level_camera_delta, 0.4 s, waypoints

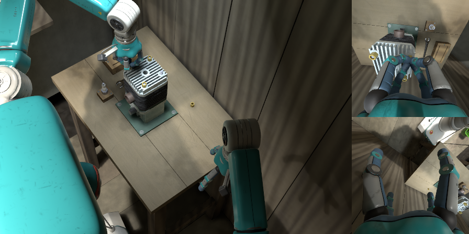R 170 1081 464, 0 100 0, -45 0 89, 126, tips 0 -73 123, 72 0 123, 0 72 123, -72 0 123. L -99 1156 856, 1 100 0, -100 1 4, 2, tips 0 6 120, 9 0 121, 0 -10 122, -8 0 121. Base. Camera 1399, 3 86 50, 100 -4 0

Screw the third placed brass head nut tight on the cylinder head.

R500500499m500500500 L500500498500525500498t500482486i471500476m500530476r528500476
